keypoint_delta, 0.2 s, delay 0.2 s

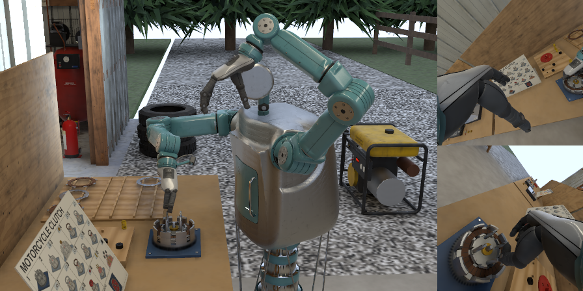R -156 658 1523, -8 99 -8, 9 -7 -99, 12, tips 18 28 106, 17 66 108, 7 43 74. L 18 280 1335, 0 100 0, 95 0 33, 96, tips 15 12 123, 21 -106 124, 4 -106 125. Base. Camera 776, 0 28 96, 100 0 0

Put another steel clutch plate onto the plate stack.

R473502601504500497508499497t500500500i500500500m500500500 L500500501500499499500499499
